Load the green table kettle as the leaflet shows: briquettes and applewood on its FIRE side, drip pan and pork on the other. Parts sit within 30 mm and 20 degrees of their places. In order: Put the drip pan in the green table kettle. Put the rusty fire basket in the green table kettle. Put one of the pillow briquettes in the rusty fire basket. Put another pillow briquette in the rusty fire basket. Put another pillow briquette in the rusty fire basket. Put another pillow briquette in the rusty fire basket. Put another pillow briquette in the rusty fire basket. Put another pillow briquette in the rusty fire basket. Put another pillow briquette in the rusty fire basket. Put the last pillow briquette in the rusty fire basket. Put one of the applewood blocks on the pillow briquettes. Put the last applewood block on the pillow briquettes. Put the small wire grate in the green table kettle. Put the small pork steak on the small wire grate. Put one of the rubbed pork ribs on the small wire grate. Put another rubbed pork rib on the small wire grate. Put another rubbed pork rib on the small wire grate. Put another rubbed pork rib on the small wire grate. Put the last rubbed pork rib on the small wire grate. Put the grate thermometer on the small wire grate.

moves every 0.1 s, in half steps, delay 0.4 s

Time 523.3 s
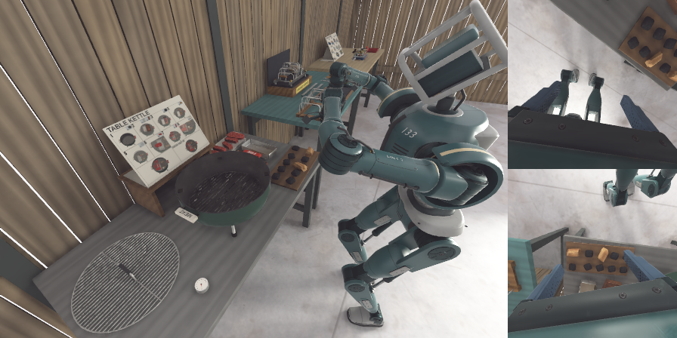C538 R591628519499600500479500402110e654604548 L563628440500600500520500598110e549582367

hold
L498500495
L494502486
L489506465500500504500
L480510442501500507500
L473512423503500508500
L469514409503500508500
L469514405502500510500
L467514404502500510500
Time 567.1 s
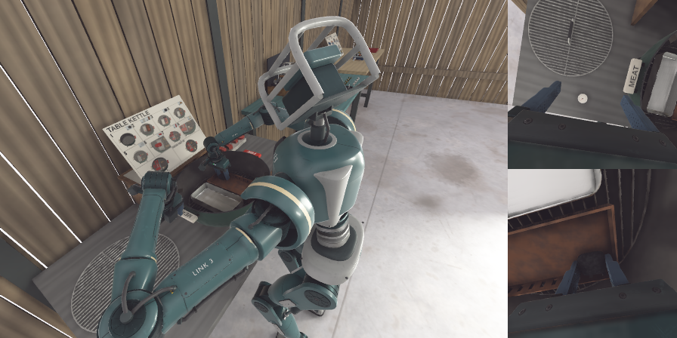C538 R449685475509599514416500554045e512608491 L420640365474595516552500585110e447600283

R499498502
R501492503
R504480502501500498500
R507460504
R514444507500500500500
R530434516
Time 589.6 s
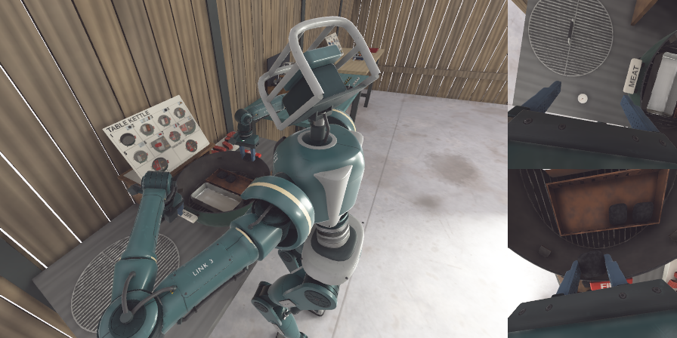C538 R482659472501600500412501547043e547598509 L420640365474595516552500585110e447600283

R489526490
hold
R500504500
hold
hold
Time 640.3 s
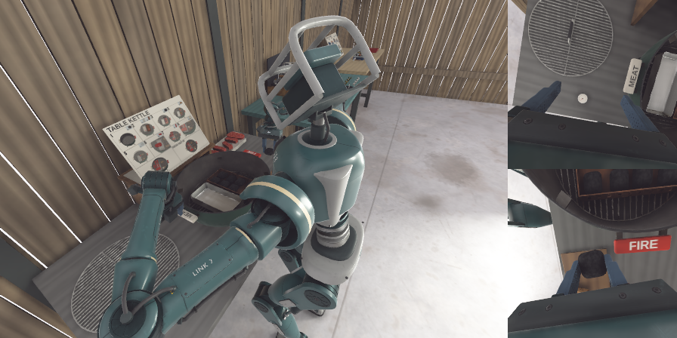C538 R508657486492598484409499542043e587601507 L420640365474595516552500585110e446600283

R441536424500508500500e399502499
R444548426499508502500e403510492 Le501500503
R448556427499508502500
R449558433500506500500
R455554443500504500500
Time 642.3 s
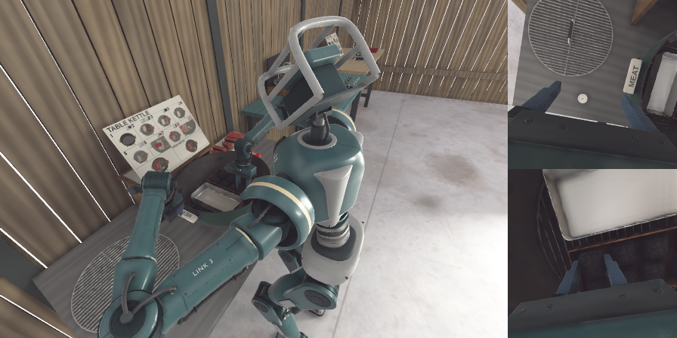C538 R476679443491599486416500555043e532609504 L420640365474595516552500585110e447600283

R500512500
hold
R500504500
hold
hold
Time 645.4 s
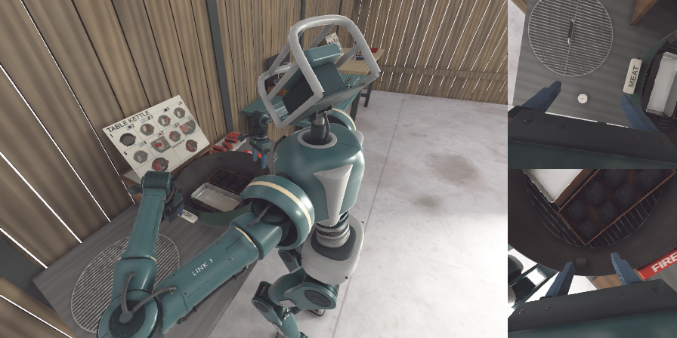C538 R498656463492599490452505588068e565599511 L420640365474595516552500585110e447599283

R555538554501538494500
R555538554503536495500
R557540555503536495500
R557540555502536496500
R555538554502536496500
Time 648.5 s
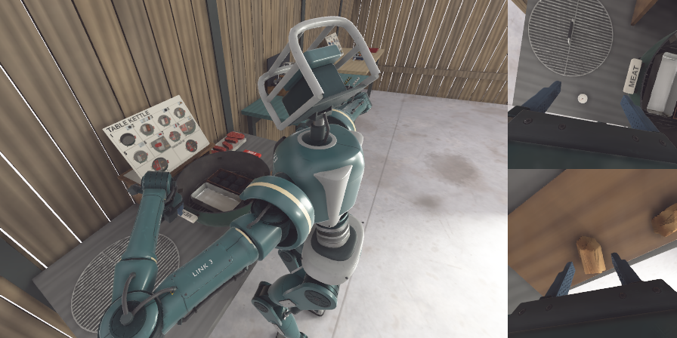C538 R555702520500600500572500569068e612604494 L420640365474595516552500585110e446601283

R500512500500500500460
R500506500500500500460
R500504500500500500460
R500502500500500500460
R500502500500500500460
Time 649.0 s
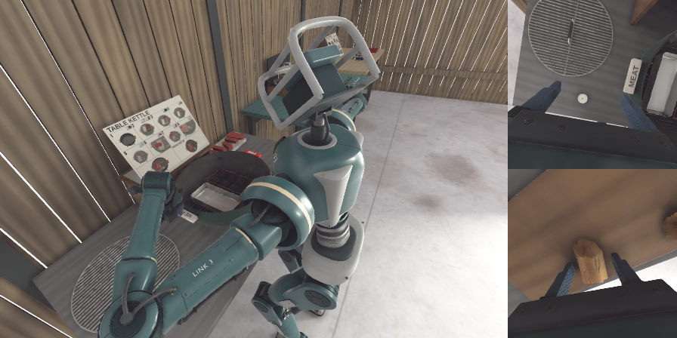C538 R555709520500600500572500570068e608605497 L420640365474595516552500585110e446601283

R500502500500500500490
R500502500500500500490
R500502500500500500490
hold
hold
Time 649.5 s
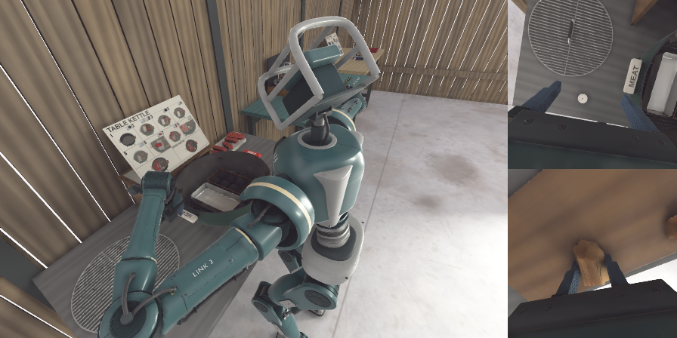C538 R555709520500600500572500570043e608605497 L420640365474595516552500585110e446601283

hold
R500494500
R500482500
R496462500500502500500
R488446496500504500500
R474436489500508500500
R458430480500514500500
R441430476500520500500
R430432470498524499500
R422432468498526499500
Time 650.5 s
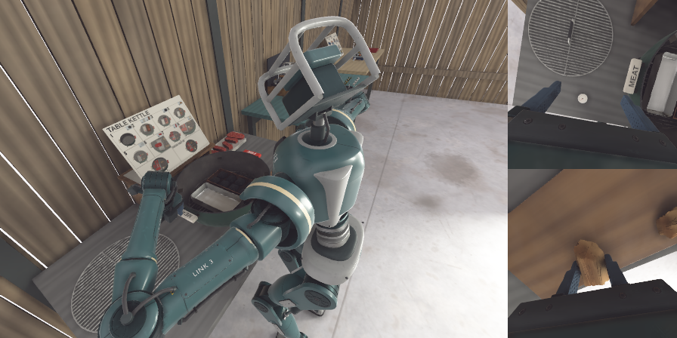C538 R554702519500600500573500568043e611604495 L420640365474595516552500585110e446601283

R422432468500526500500
R422432468500526500500
R422434468500526500500
R422434468500526500500
R423434466500526500500e430486531 Le502500501
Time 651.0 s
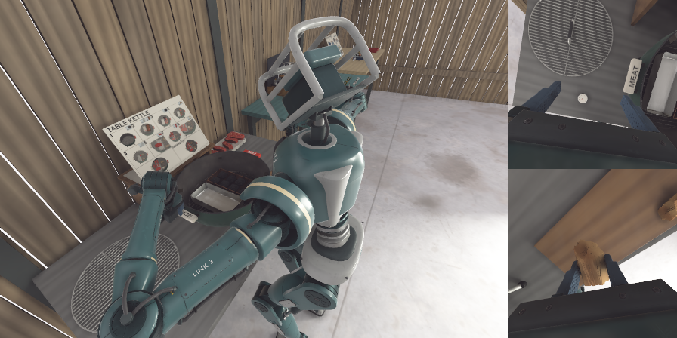C538 R539684513500600500584500554043e608604497 L420640365474595516552500585110e446601283

R423434466498526499500e423478530 Le502500501
R420436467498528499500e419476525
R417448468500528500500 Le503498499
R414458466500530500500
R407474462500532500500
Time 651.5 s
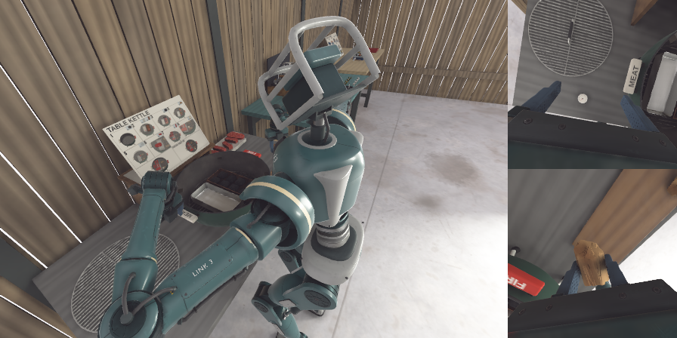C538 R518666504500600500595500532043e593603505 L420640365474595516552500585110e446601283

R404490459500532500500
R401498460502534501500
R401500460502534501500
R401506460500534500500
R403514461499532502500
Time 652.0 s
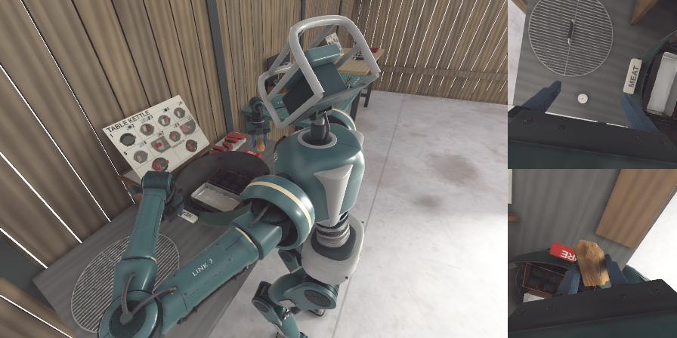C538 R495653495500600500600500505043e569597511 L420640365474595516552500585110e446600283

R405526462501532503500
R409536463502532501500
R412546465502530501500
R417550468502528501500
R431550473501524503500
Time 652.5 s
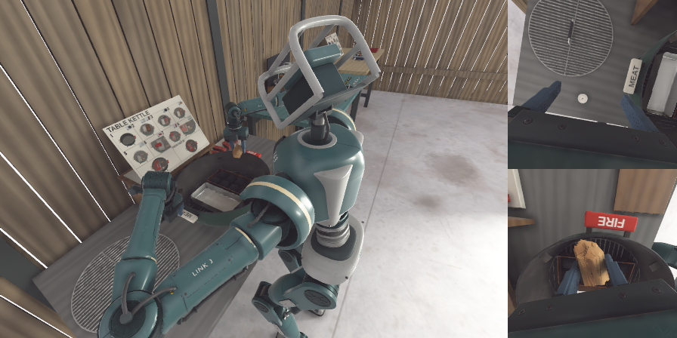C538 R469654484501600500597499474043e540596507 L420640365474595516552500585110e446600283

R448544479499518502500
R470534489499510502500
R486522497
R496510500502502501500
hold
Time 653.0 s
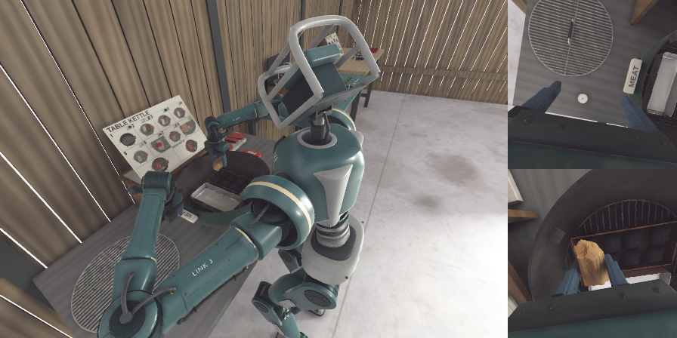C538 R446666474501600500586499450043e518601496 L420640365474595516552500585110e446600283

R500500500500500500500
hold
hold
R501504503
R500512504e500498500
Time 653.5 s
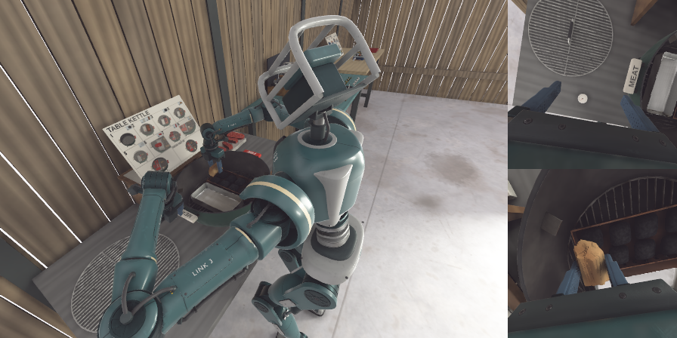C538 R442671472500600500584500445043e514604493 L420640365474595516552500585110e446600283

R500518504500498500500
R501522503
R502524501
R500522500
R500516500
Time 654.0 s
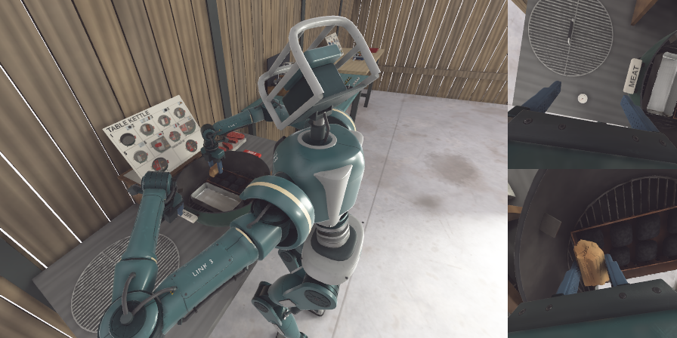C538 R442673473500600500584500445043e514604493 L420640365474595516552500585110e447600283

R500510500
R500504500
hold
hold
R504500497
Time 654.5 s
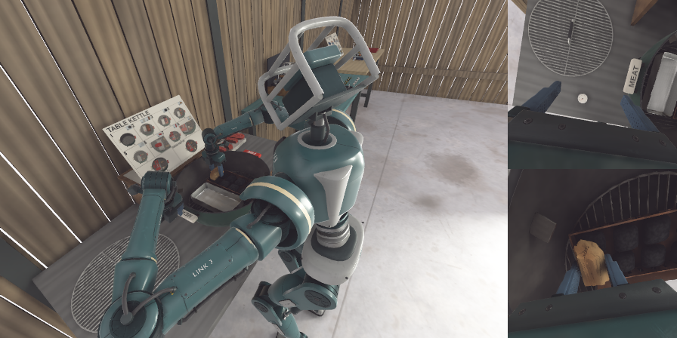C538 R442678473500600500584500446043e513607493 L420640365474595516552500585110e446601283

R507502495
hold
hold
hold
R503502499500500500514
hold
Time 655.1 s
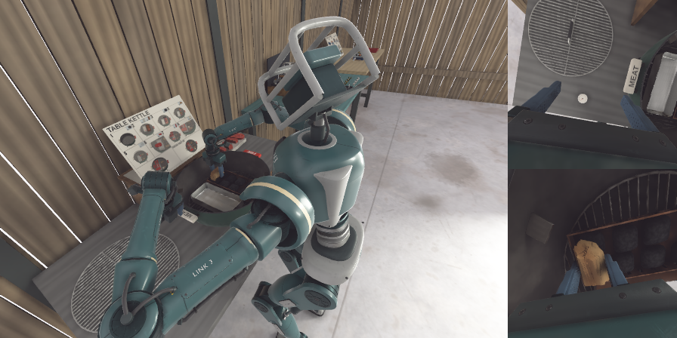C538 R443678473500600500584500446043e514607493 L420640365474595516552500585110e446601283

R500500500
hold
R500494500
R500488500
R500472500
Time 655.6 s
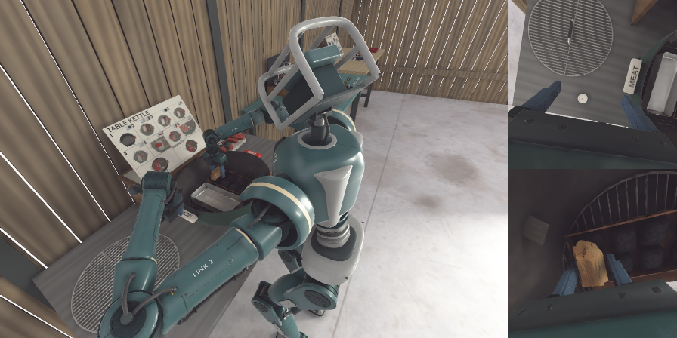C538 R443679472500600500584500446056e514607493 L420640365474595516552500585110e446601283

R500454500
R507444504501494498500
R517444511501488498500
R531454518501480498511
R542466527501472498500
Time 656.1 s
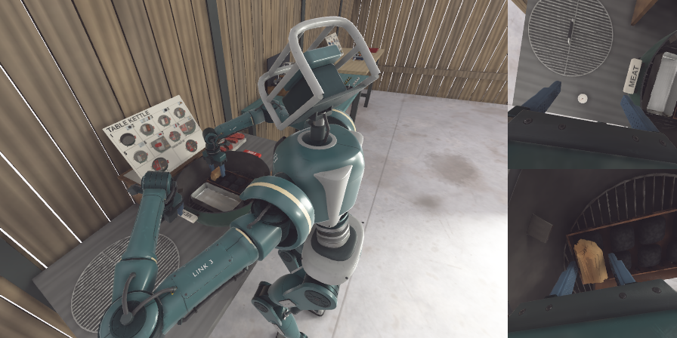C538 R443676472500600500584500446057e514606494 L420640365474595516552500585110e446601283

R550474530501464498500
R553478532501462498500
R555480533501462498500
R555480533501462498500
R553482532501462498500
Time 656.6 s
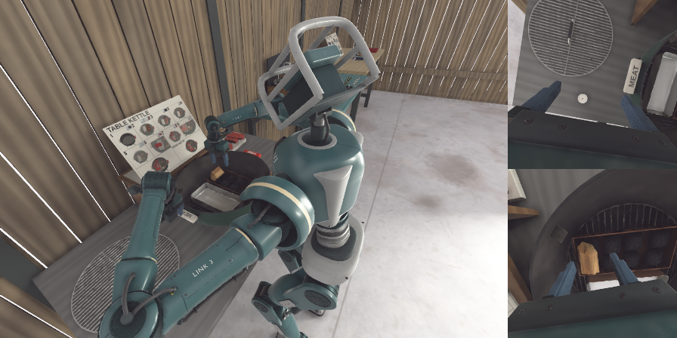C538 R448664475501600501590500456063e521599498 L420640365474595516552500585110e446601283

R553482532501462498500
R555484533502462496500
R555488533502462496500
R555492533502462496500
R553494532499464497500
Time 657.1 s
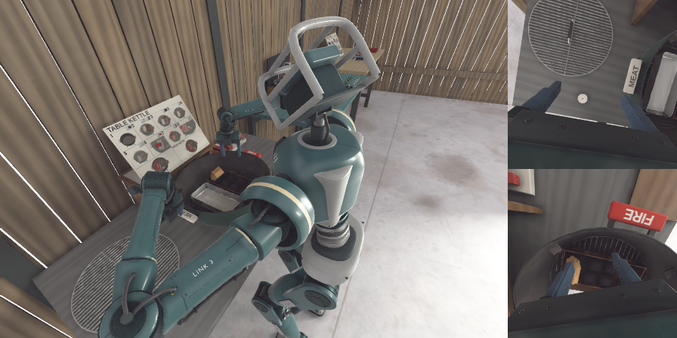C538 R464657485501600503600499493068e535597505 L420640365474595516552500585110e446601283

R553496532499464497500e556496509
R555498533502462496500
R555500533502462496500
R555502533502462496500
R553504532500462496500
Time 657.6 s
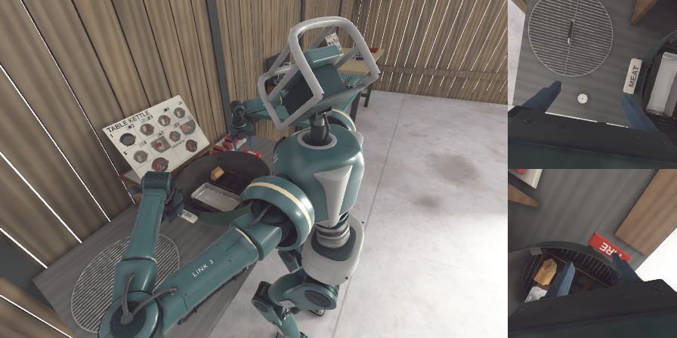C538 R478654494502600504596497528068e550596510 L420640365474595516552500585110e446601283

R553508532500462496500
R555514533499462497500
R555520533501462498500
R555522533502462496500
R553524532500462496500
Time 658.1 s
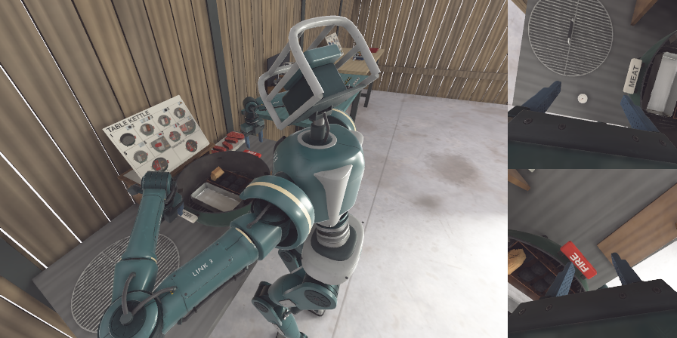C538 R493654503503600506580494559068e566597511 L420640365474595516552500585110e446600283

R553524532500462496500
R555524533500462496500
R555522533500462496500
R553522532502462496500
R553524532502462496500
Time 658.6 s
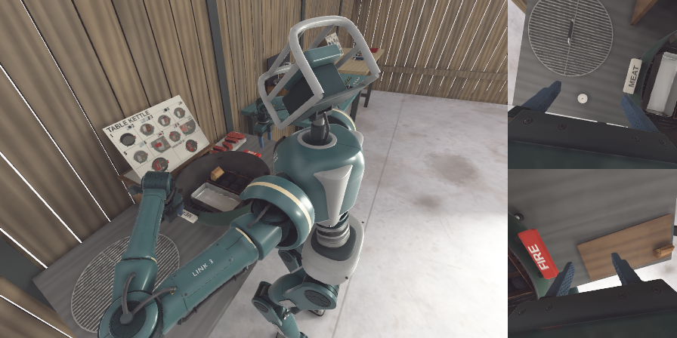C538 R506659511503600508558492581068e581600509 L420640365474595516552500585110e446600283

R555524533500462496500
R555524533500462496500
R552524534500462496500
R553524532500462496500
R553522532500462496500
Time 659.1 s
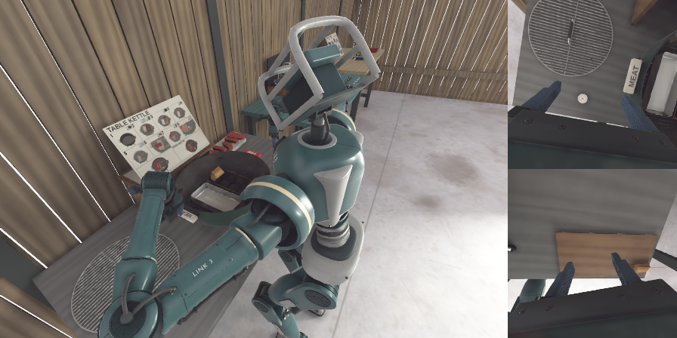C538 R522665521504599510522489597068e594603505 L420640365474595516552500585110e446600283

R555522533500462496500
R555524533500462496500
R554524535500462496500e526506480
R553524532501462494500e523508483
R553522532501462494500e520504483
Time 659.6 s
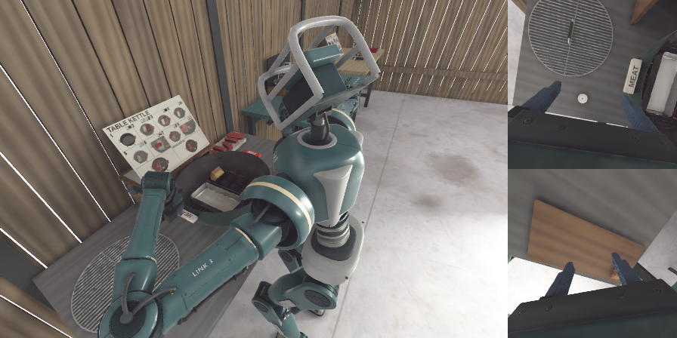C538 R536672530505599512487489598068e604604499 L420640365474595516552500585110e446600283

R555522533498462495500e517502484
R555524533498464495500e516502486
R553524532501462494500
R553524532501462494500
R555524533501462494500
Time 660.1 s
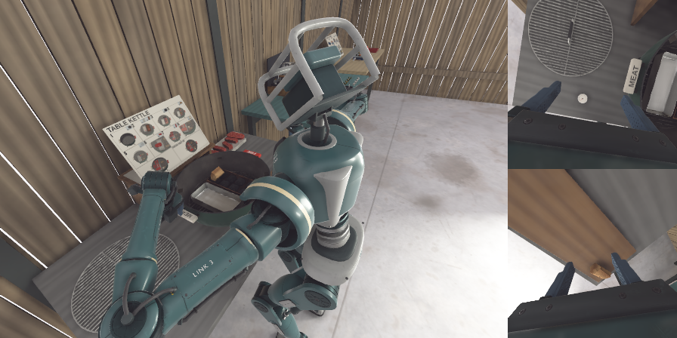C538 R549678538505599513456490589068e611605495 L420640365474595516552500585110e446601283

R554524535498462495500
R552524534498464495500
R548524530501466494500
R540526523501472494500
R527524517500480496500
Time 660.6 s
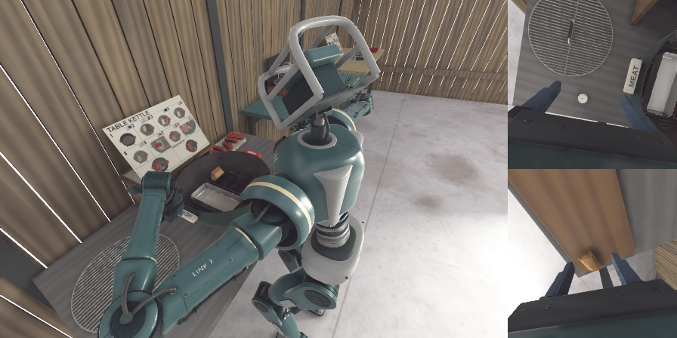C538 R565685547506599515425495566068e615605492 L420640365474595516552500585110e446600283

R515518510
R507512504500496500500
hold
hold
hold
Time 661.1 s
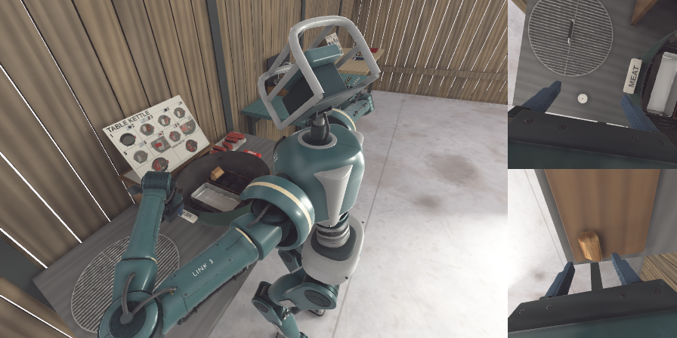C538 R577691555507599516410499543068e614604492 L420640365474595516552500585110e446600283

R499508502
R500516504
R502528505501500498500
R502534505
R500534504
R501528503500502500500
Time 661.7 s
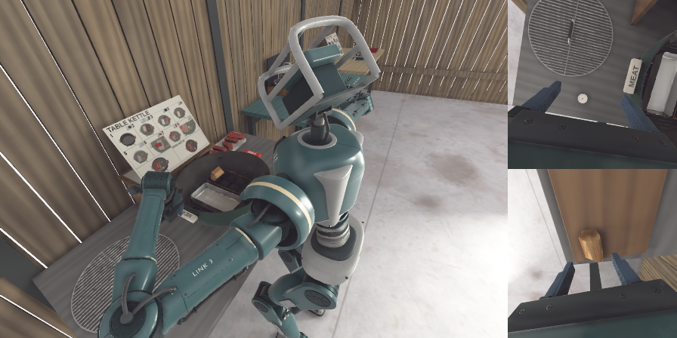C538 R578693555506599516409499541068e614604492 L420640365474595516552500585110e446600283

R502526501
R500526500
R500524500
R500522500
R500518500
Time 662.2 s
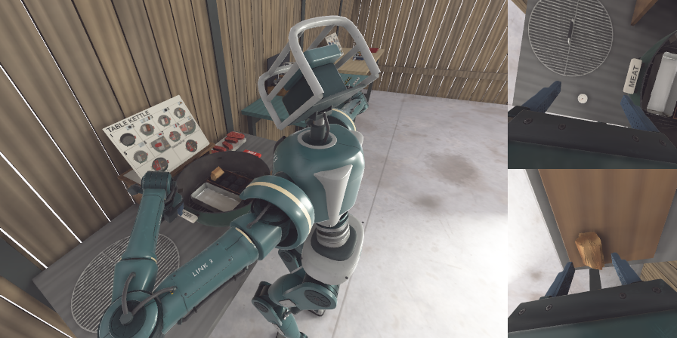C538 R578701556507598516409500542068e609605496 L420640365474595516552500585110e446600283

R500514500500500500460
R499508502500500500460
R500504500500500500460
R500502500500500500460
R500502500500500500460
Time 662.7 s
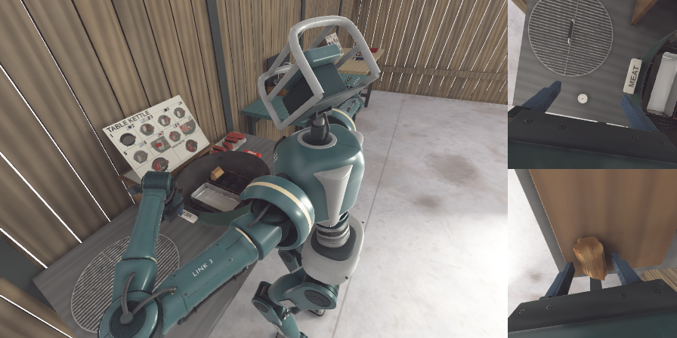C538 R578707556507598516409500542068e605605499 L420640365474595516552500585110e446600283

R500502500500500500490
R500502500500500500490
R500502500500500500490
hold
hold
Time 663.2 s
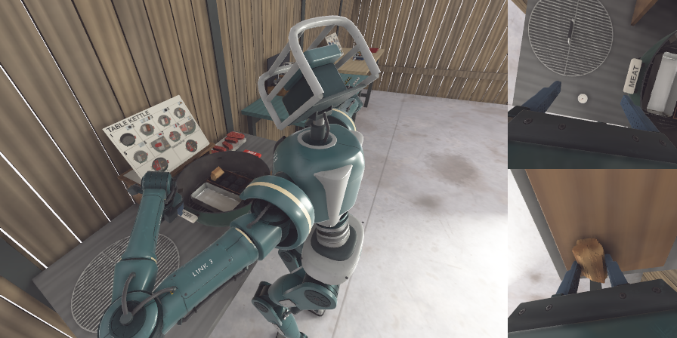C538 R578709556507598516409500542043e604606499 L420640365474595516552500585110e446600283

hold
R500494500
R501482498
R497462496
R489448490
R475442474
R461442457
R446446443498502499500
R437452431498504499500e516502483
R433456425
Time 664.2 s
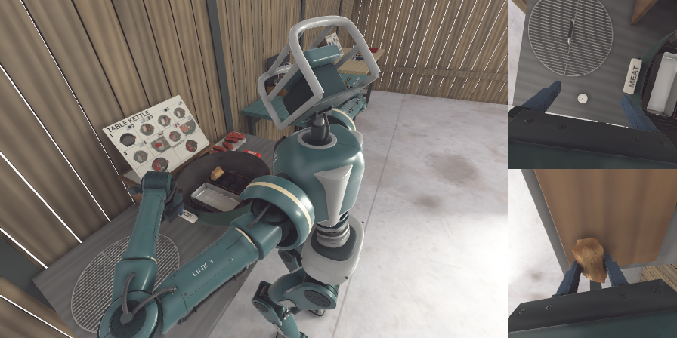C538 R577702555507598516409500542043e609605496 L420640365474595516552500585110e446600283

R432456424500502500500
R432456424
R431456425498504499500
R431456425
R431456425500502500500
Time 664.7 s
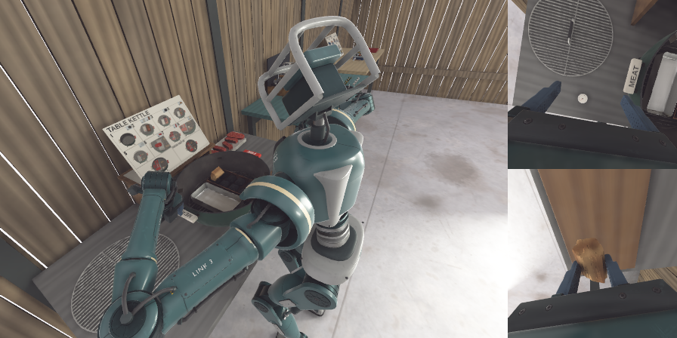C538 R564689542508598516410500544043e615604491 L420640365474595516552500585110e446601283

R432456424500502500500
R432456424
R431456425498504499500
R431456425
R432456426500502500500
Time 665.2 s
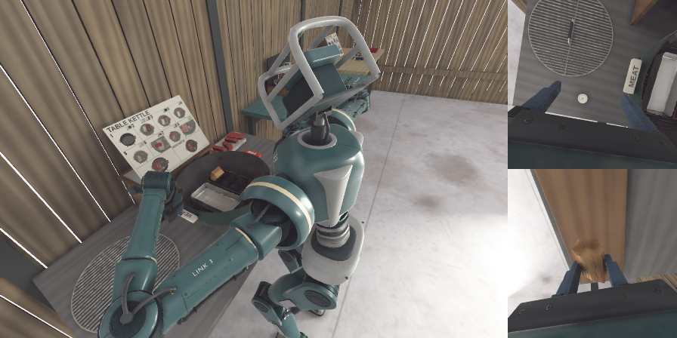C538 R544676519509598516411500546043e611603495 L420640365474595516552500585110e446600283

R432456426500502500500e413488536 Le502500501
R432456424500504500500e402482532
R431458425e393478528
R432464424500502500500e386480519
R428472422e379478511
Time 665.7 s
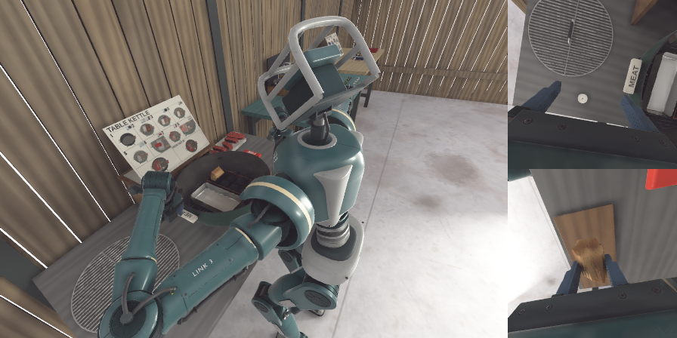C538 R526664499509598516412500548043e595604504 L420640365474595516552500585110e446600283

R426484421498504499500e374480499
R426496421 Le503496499
R427510424499504502500
R431524425
R437546431499502502500
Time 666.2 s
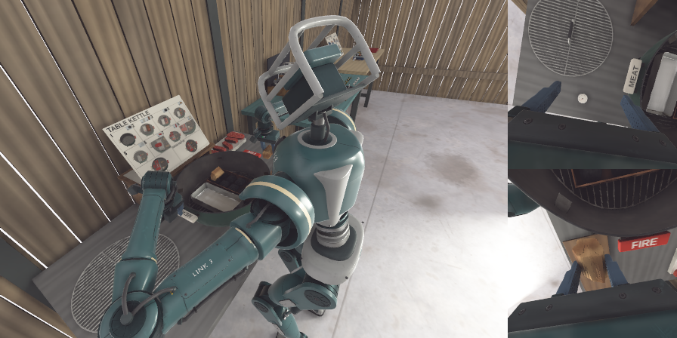C538 R507653479509598516414500550043e565598511 L420640365474595516552500585110e446601283

R440558437500502500500
R453562448
R464558461499502502500
R480542478
R489524490
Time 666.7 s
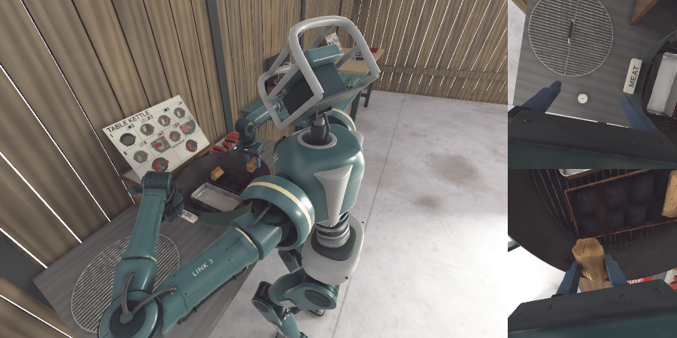C538 R489658458510598515415501553043e534598505 L420640365474595516552500585110e446600283

R496510498
R500504500
hold
hold
R500506500
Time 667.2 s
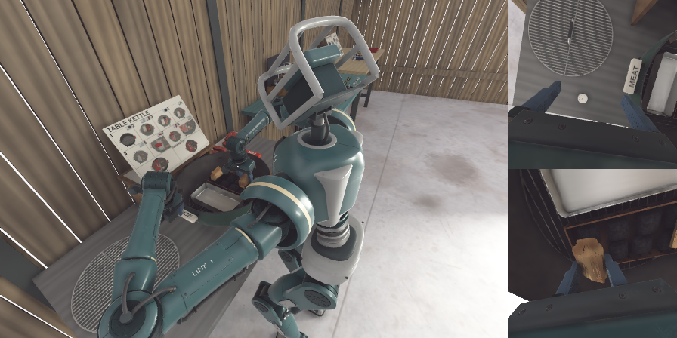C538 R481670449510598514416501554043e522605499 L420640365474595516552500585110e446600283

R500512500502500501500
R502518501
R502522501
R500522500
R500520500
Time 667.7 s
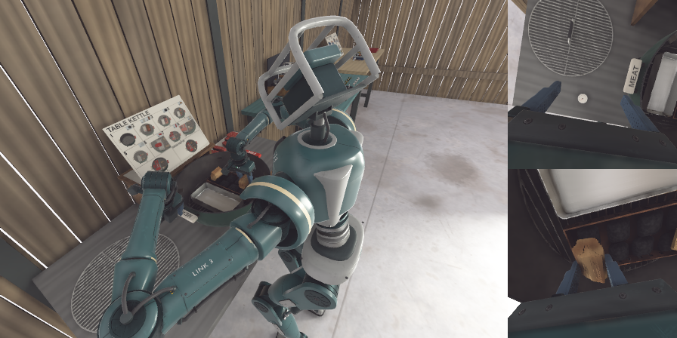C538 R480672449510598514416500554043e522605499 L420640365474595516552500585110e447600283

R500516500
R500512500
hold
hold
hold
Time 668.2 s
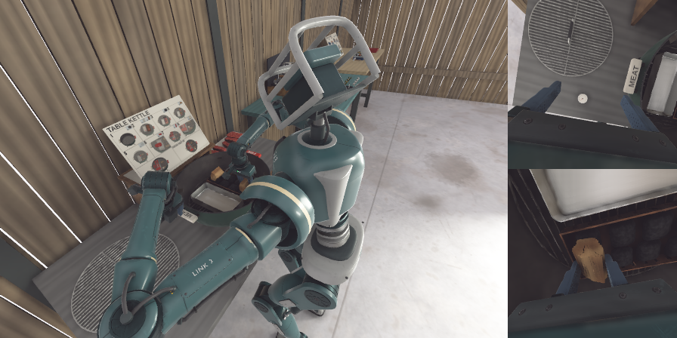C538 R481677449510598515416500554043e522608499 L420640365474595516552500585110e447600283

R500500500
hold
hold
hold
hold
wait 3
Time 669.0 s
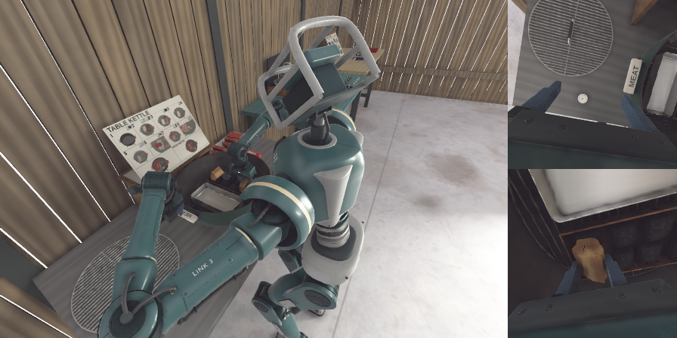C538 R481677449509598515416500554043e522609499 L420640365474595516552500585110e447600283

R500500500500500500514
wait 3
R500498500
R500490500
R500478500
R500460500
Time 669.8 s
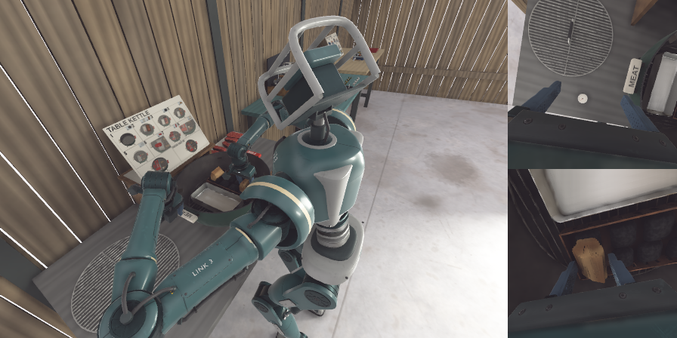C538 R481677449509598515416500554057e522609499 L420640365474595516552500585110e447600283

R500444500
R500434500
R500438500
R500452500
R500468500
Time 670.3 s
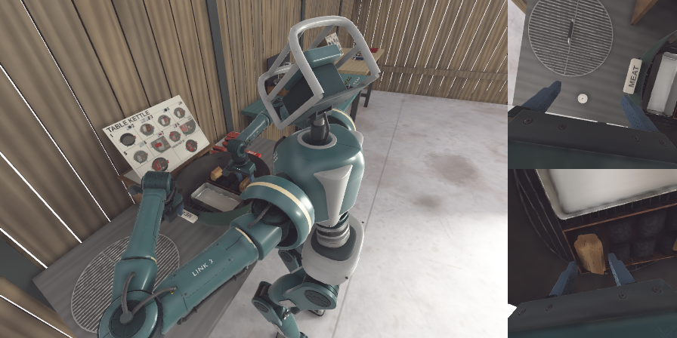C538 R481671449509598515416500554057e522606499 L420640365474595516552500585110e447600283

R501484498
hold
hold
R499500502
R503498508499502502500
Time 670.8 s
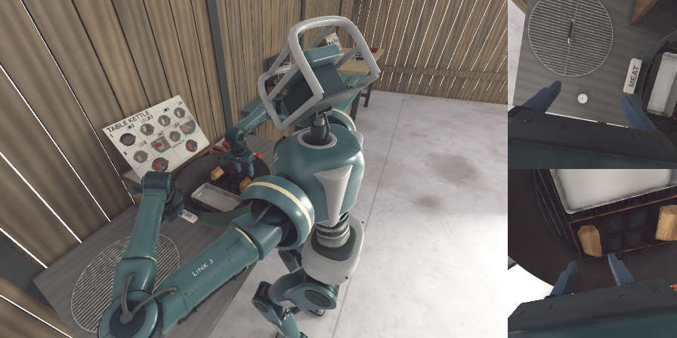C538 R481658449509598515416500554057e523600499 L420640365474595516552500585110e447600283

R508494520500502504500
R518486539502504510500
R526478559502508514500
R532472573500510518500
R534468581501510521500
R535466584501512521500
